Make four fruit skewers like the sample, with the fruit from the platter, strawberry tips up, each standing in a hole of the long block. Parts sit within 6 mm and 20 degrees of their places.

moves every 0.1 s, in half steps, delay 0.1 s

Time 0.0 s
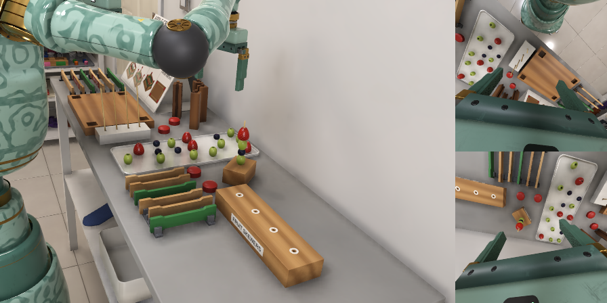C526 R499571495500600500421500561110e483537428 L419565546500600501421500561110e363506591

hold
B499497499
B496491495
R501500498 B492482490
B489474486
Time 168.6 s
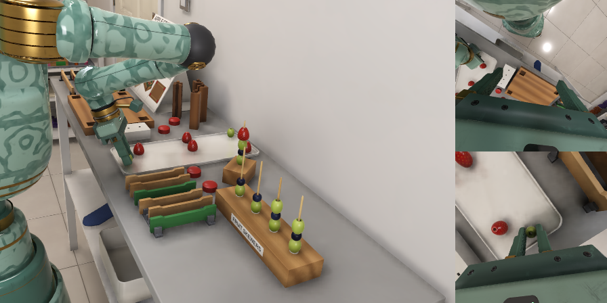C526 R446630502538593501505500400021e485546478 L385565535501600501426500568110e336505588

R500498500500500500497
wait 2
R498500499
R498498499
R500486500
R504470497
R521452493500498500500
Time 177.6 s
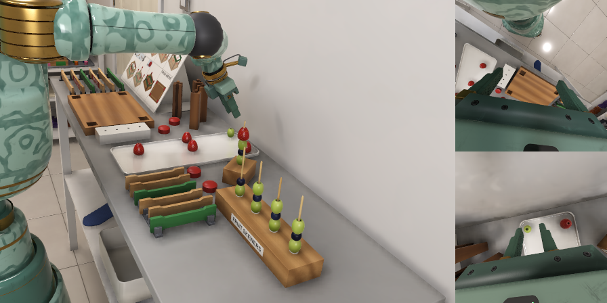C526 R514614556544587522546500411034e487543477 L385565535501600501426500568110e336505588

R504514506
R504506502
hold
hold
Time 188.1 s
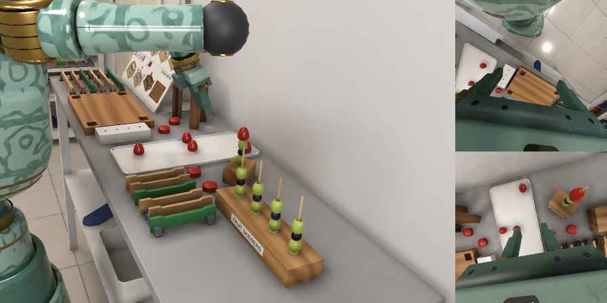C526 R491600517535592517546500411041e499533445 L385565535501600501426500568110e336505588

R477582555499500502500
R483568543
R488550530
R495530515502500501500
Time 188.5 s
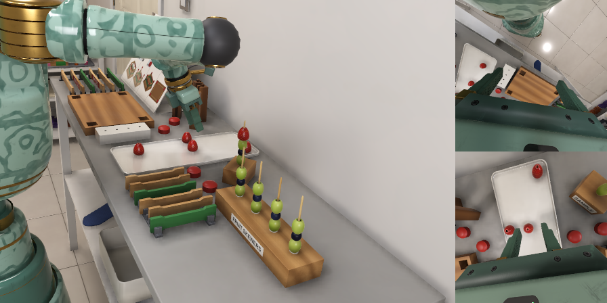C526 R486615527534593516546499411041e496541457 L385565535501600501426500568110e336505588

R496516507
R499506502
R500502500
hold
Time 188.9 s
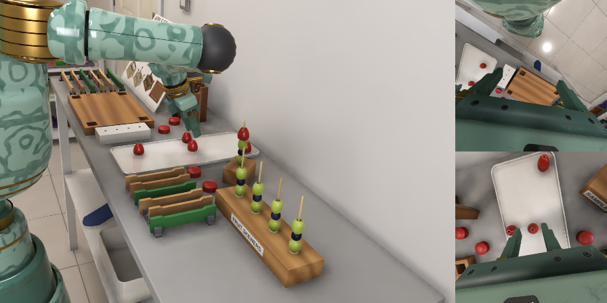C526 R486619529533593517546500411041e495543458 L385565535501600501426500568110e336505588

R500500500
R500500500
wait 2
R500510500
R499522497
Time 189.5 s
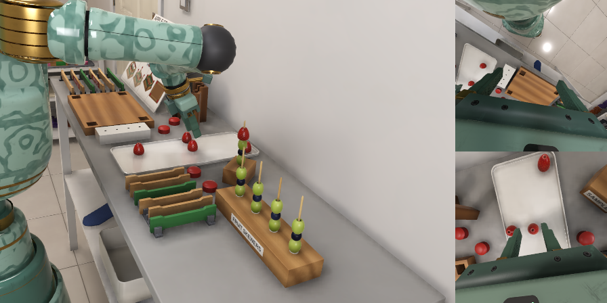C526 R486619529534593517546500411041e495543458 L385565535501600501426500568110e336505588

R499540497
R498550499
R500544500
R500530500
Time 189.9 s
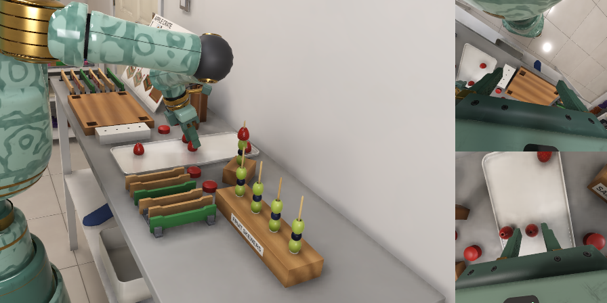C526 R486629529533593517546500411041e494549459 L385565535501600501426500568110e336505588

R501514498
hold
hold
R498498499500500500483
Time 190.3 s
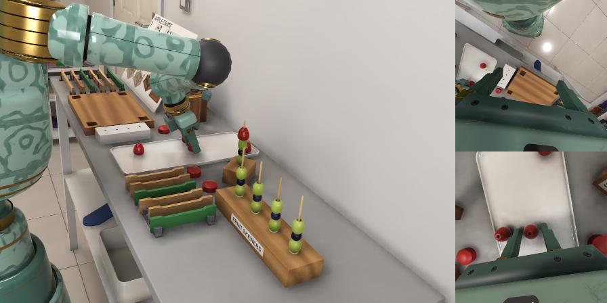C526 R486631529533593517546500411041e494550459 L385565535501600501426500568110e336505588

hold
hold
hold
hold
hold
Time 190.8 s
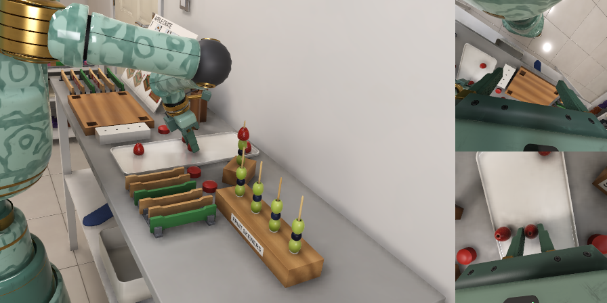C526 R486630529533593517546500411027e494550459 L385565535501600501426500568110e336505588

R500484500
R502466496
R509444478e516458472
R518428455
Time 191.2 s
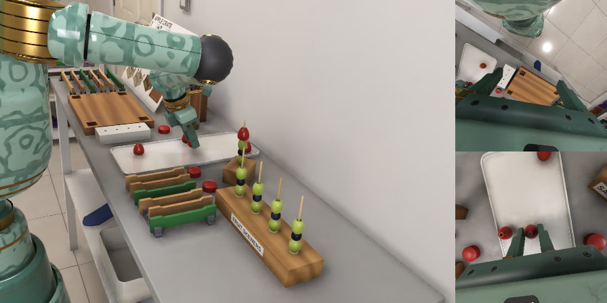C526 R487624527533593517546500411027e495546457 L385565535501600501426500568110e336505588

R528422436
R533428420
R537436413
R536440409
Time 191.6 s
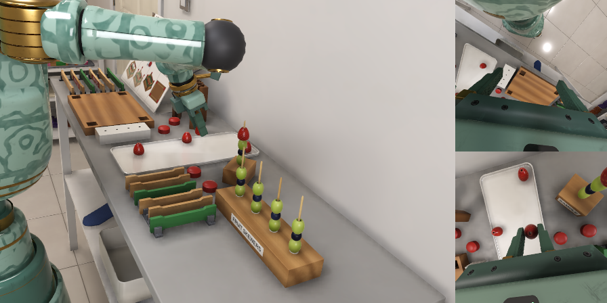C526 R494607510533593518546500411027e499536438 L385565535501600500426500568110e336505588

R538444405
R539450403498500499500
R540454402
R541458400
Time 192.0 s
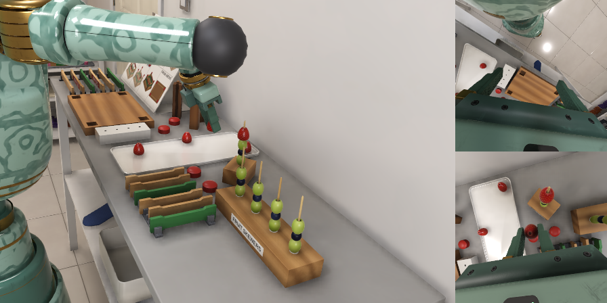C526 R501598492533593518546500411027e497533413 L385565535501600500426500568110e336505588

R542462398
R542464398
R543468396
R543472396
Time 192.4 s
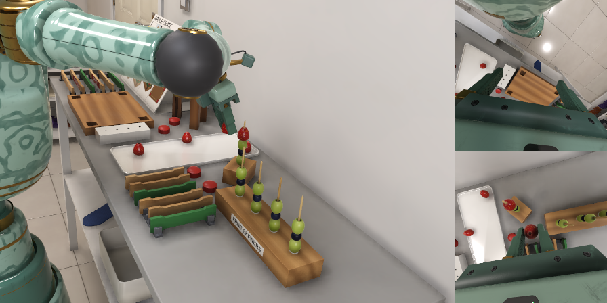C526 R509591471533593518546501411027e485535389 L385565535501600500426500568110e336505588

R541476395
R541478395498502499500e427524430
R542484393e433528442
R543488396498500499500e436528450
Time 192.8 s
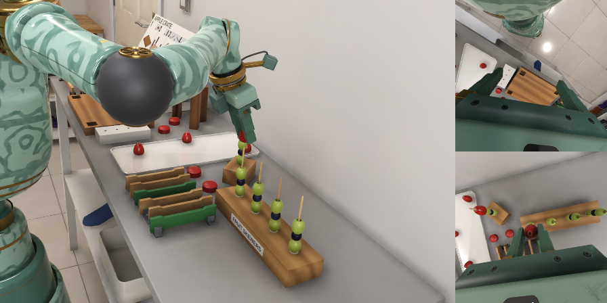C526 R519586446533593518546501411027e471540374 L385565535501600501426500568110e336505588

R544494394
R542498393
R541504395
R538506401e465520485
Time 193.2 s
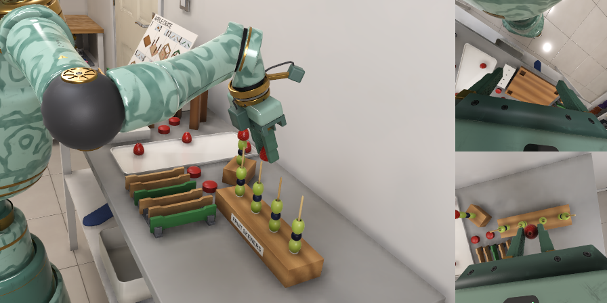C526 R528586425533593518546501411027e459543366 L385565535501600501426500568110e336505588

R530508421e474518489
R521508444e485512495
R512506466e494508499
R506502483498502499500
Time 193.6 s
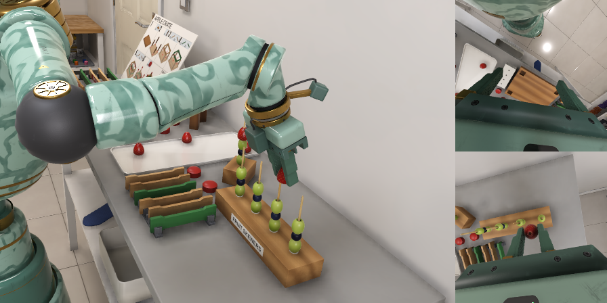C526 R532588414533593518547501412027e454547364 L385565535501600501426500568110e336505588

R504500493
R502502496
hold
R500502500
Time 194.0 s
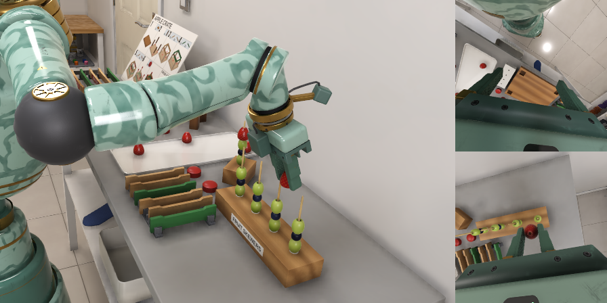C526 R533588413534593517546500411027e454547364 L385565535501600501426500568110e336505588

hold
R497502501
hold
hold
